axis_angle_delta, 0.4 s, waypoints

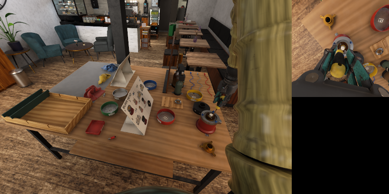R 556 -638 295, 0 -2 -100, 98 20 -1, 31. Base. Head -16 40. Camera 132 -23 818, 74 -21 -64, -27 -96 0

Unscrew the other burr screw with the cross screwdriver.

position: -0.3 -0.3 -0.2; rotation: 0.02 0.00 1.00 52.4; gripper: 0.0
base: 0.0 0.0 0.0
head: 0.1 0.0
